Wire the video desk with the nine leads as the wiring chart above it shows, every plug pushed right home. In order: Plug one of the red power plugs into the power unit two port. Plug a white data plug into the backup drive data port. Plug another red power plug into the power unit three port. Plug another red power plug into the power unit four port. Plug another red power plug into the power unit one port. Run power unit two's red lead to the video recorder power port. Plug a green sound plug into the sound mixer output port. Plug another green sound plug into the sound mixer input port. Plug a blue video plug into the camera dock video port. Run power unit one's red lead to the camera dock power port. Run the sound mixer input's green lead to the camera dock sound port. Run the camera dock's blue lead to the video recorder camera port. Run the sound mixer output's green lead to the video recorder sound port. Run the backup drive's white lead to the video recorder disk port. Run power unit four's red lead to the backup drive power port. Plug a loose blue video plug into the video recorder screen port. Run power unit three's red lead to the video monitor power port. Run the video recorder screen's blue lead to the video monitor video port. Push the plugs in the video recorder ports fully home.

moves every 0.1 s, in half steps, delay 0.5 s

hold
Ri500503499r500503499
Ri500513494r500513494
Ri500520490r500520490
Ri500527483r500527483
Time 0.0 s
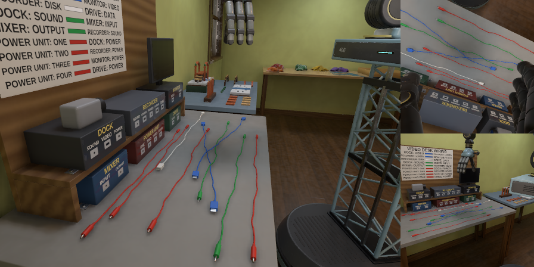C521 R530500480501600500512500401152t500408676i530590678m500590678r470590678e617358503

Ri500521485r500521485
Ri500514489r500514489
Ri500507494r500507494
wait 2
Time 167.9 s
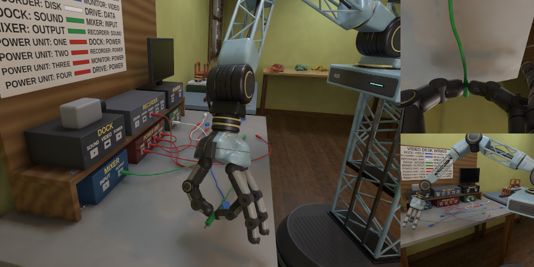C521 R510586360488592461585489449004t500483657i530595676m500511661r470594677e561446461

R413476556500538500500
R419484557498538499500
R434504559498538499500
R452526560498540499500
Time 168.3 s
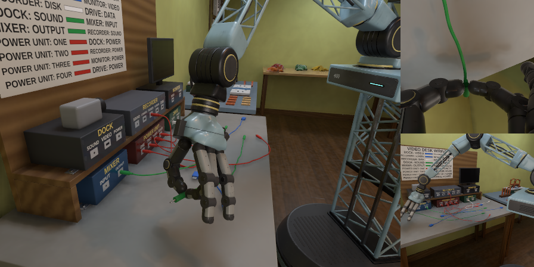C521 R492578367479592466565487425004t500484657i530595676m500511661r470594676e564441460

R474546554500540500500
R485560547500538500500
R490568542500538500500
R488572541498538499500
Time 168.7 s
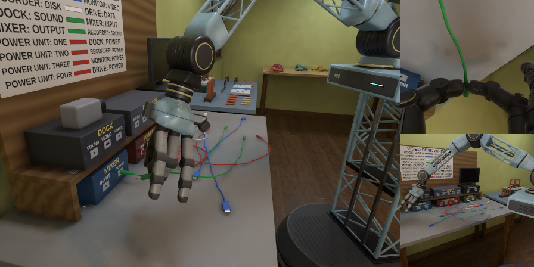C521 R474574379472592472541485410004t500484658i530595676m500511662r470594676e563442460

R475568539498538499500
R458562538500536500500
R446542527499524502500
R446522518501510503500
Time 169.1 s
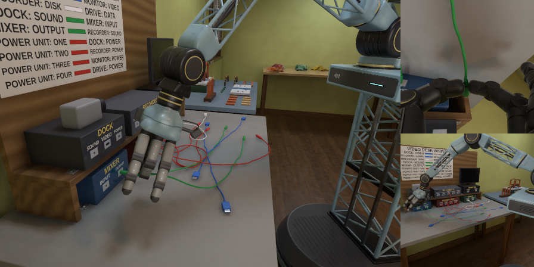C521 R469582389466592479517484403004t500484658i530595676m500511662r470594676e564444455

R464506511
R488502505500500500500t500518488i500499500m500471478
Rt500516489m500474480r500499501
Rt500513492i500495502m500478485r500496502
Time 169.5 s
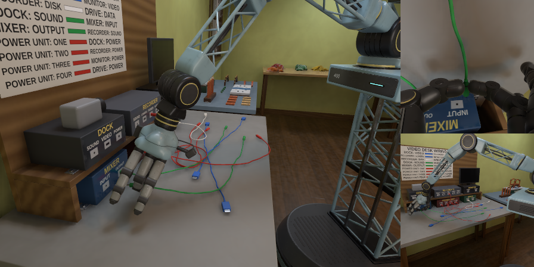C521 R461597399462592489487483402004t500484658i530595676m500511662r470594676e562456447

R498500499t500510494m500484489r500495502
R488498500500502500500t500509494i500498501m500484490r500498501
R479498504i500502499r500501499
R475498507
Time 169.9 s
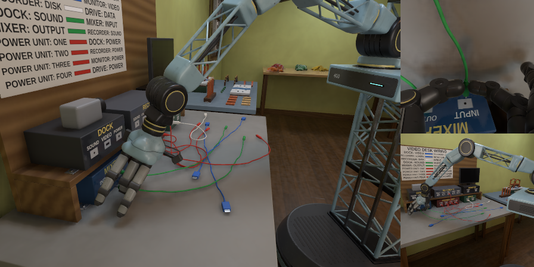C521 R455599400462592490485483403004t500484658i530594676m500511662r470594676e560460448

R479500504i500503499r500503499
R483498502500500500500
R487498502
R486498504
